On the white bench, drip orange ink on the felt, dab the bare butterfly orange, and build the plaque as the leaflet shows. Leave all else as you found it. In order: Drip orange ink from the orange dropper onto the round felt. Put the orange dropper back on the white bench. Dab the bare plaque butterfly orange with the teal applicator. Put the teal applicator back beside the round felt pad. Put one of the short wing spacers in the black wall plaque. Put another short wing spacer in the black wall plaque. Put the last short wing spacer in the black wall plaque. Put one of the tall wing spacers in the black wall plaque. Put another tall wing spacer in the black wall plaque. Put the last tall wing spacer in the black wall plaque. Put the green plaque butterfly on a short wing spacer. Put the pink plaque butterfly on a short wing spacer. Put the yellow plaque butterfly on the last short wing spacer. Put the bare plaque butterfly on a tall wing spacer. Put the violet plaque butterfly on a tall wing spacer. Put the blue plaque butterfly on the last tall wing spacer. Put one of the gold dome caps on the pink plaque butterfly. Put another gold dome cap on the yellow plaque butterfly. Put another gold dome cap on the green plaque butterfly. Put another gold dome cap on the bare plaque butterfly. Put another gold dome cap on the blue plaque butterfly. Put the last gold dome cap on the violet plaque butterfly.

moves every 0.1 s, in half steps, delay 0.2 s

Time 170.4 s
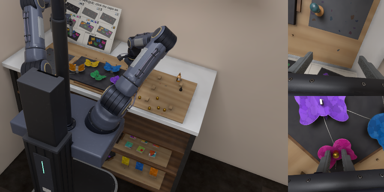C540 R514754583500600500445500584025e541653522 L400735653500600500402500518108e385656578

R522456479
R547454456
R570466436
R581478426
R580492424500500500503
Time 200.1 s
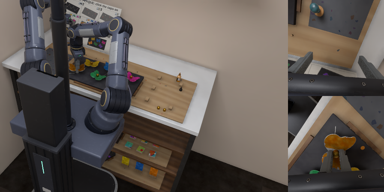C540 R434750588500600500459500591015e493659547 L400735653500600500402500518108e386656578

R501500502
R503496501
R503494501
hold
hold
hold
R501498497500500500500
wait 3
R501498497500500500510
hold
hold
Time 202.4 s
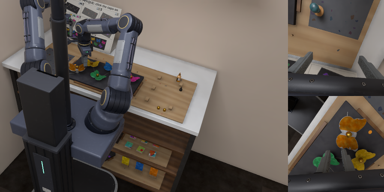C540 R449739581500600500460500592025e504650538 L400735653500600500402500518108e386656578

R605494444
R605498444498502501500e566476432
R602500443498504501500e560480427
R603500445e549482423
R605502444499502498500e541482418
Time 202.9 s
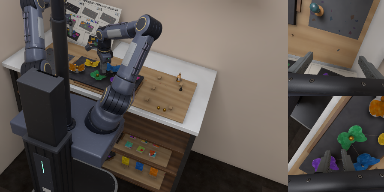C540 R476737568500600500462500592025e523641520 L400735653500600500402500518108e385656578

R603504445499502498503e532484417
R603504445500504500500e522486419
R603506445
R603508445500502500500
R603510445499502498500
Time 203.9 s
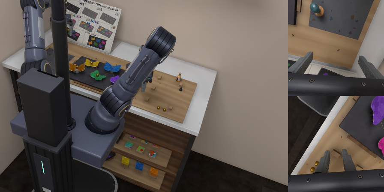C540 R531742540500600500466500594028e532633481 L400735653500600500402500518108e386656578

R589528453499502498500
R564530465
R537526479
R515516490
hold
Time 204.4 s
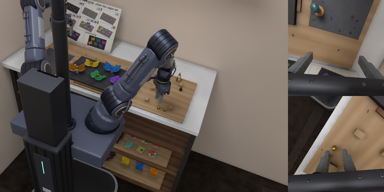C540 R552749529500600500468500595028e534633477 L400735653500600500402500518108e386656578

hold
R499498498
R500504500
R503518501
R503532501
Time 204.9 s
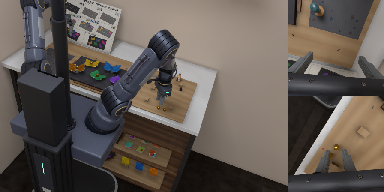C540 R553750529500600500468500595028e535634478 L400735653500600500402500518108e386656578

R502542499
R499542498
R499532498e527518515
R499520498
hold
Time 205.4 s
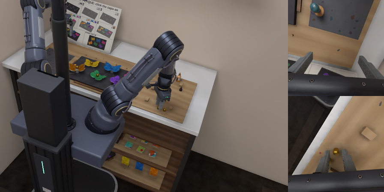C540 R554759529500600500468500595028e541638483 L400735653500600500402500518108e386656578

hold
R499498498500500500472
hold
hold
R500500500
hold
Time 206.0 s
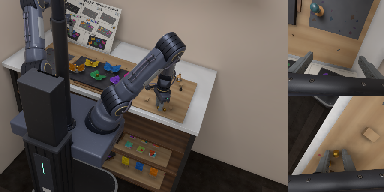C540 R554761529500600500468500595021e543639484 L400735653500600500402500518108e386656578

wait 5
R499500498
hold
hold
R496478501
R488458509
R470444527
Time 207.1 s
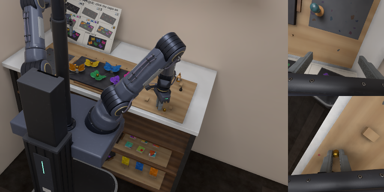C540 R554761529500600500468500595015e543639484 L400735653500600500402500518108e386656578

R450444547
R437454563
R429466571
R425476572
R425480572
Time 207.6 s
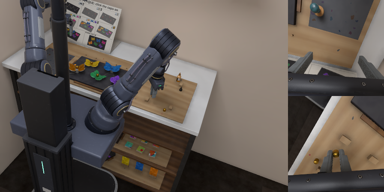C540 R542748541500600500468500595015e537635483 L400735653500600500402500518108e386656578

R425484572
R424488575
R424490575
R422490575e497524574
R421492573
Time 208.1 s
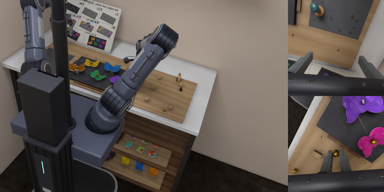C540 R523744560500600500468500595015e537638497 L400735653500600500402500518108e386656578

R425496572
R424498575
R426500574
R424500575
R425502572
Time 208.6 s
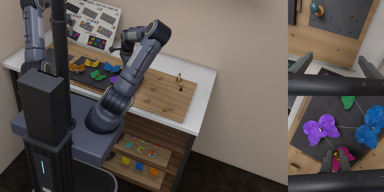C540 R502743580500600500468500595015e533644517 L400735653500600500402500518108e386656578

R435506564e463536566
R449510550e472534554
R470516529
R490518508
R500512500
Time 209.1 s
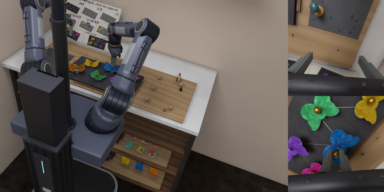C540 R485745596500600499468501595015e523652535 L400735653500600500402500518108e385656578

hold
hold
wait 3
R502498495
hold
hold
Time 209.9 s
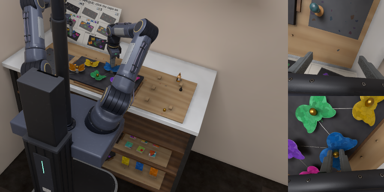C540 R484747597500600500468500595015e522654537 L400735653500600500402500518108e385656578

hold
R502500499
R501506497
R501510497
R501508497
R501506497
R501508497
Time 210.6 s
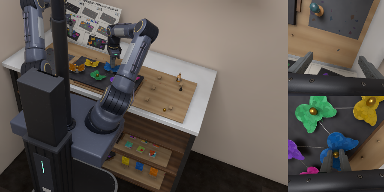C540 R485748597500600500468500595015e522654537 L400735653500600500402500518108e385656578

R501510497
R501508497
R501508497
R501510497
R501512497
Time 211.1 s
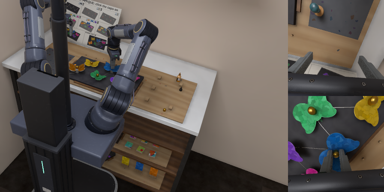C540 R485750597500600500468500595015e522655538 L400735653500600500402500518108e385656578

R501510497
R501508497
R501504497
R501500497
R501498497
R501496497
hold
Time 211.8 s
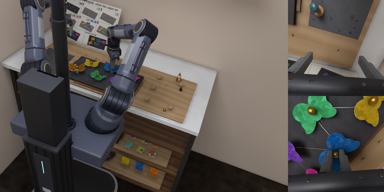C540 R485750597500600500468500595015e522655538 L400735653500600500402500518108e386656578

hold
R501496497500500500510
hold
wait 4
R502488495
R509472490
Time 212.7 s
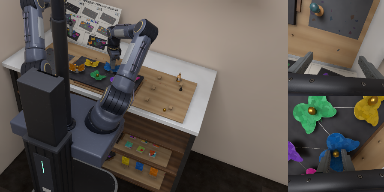C540 R485750597500600500468500595025e522654538 L400735653500600500402500518108e385656578

R527460475
R550460453
R566466433
R574474426e546466424
R579484422e544472421
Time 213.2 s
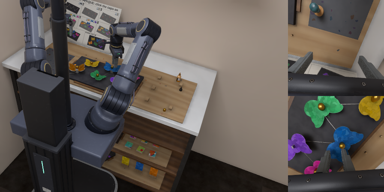C540 R490743592500600500468500595025e525649531 L400735653500600500402500518108e385656578

R582490423e535474420
R578494425e526476423
R576496425e520478424
R577498423e515480423
R577500423
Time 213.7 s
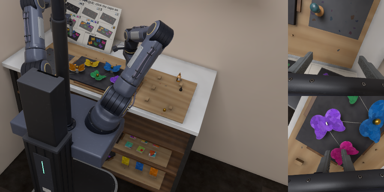C540 R510739573500600500468500595025e535641509 L400735653500600500402500518108e385656578

R578502425500500500503
R579506422
R578508425
R578508425
R578510425
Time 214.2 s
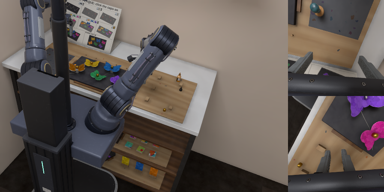C540 R531740554500600501468499595025e537636489 L400735653500600500402500518108e386656578

R576514425
R576520425
R573526429
R560532440
R542534458
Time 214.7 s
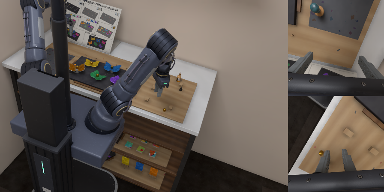C540 R552743535500600500468499595028e534633478 L400735653500600500402500518108e386656578

R519526478
R507510491
hold
R499498498
hold
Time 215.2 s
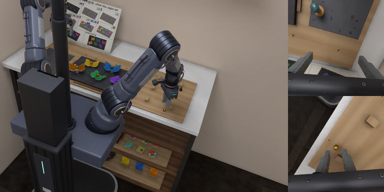C540 R561750526500600500468500595028e536635477 L400735653500600500402500518108e386656578

hold
hold
R498500501
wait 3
R502514499
R503530501
